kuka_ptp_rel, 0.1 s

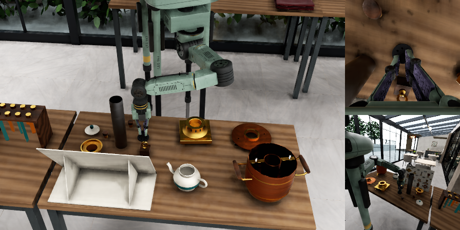R joints -8 101 97 120 -96 -79 -102, 486 -330 47, 0 0 -100, 17 99 0, 12. Torso joints 616. Base. Camera 1785 -615 1243, -73 24 -64, 32 95 0

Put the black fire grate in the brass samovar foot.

PTP_REL {A1 -0.08, A2 0.20, A3 -0.46, A4 0.01, A5 -0.39, A6 -0.30, A7 0.06}
GRIP(6.5)
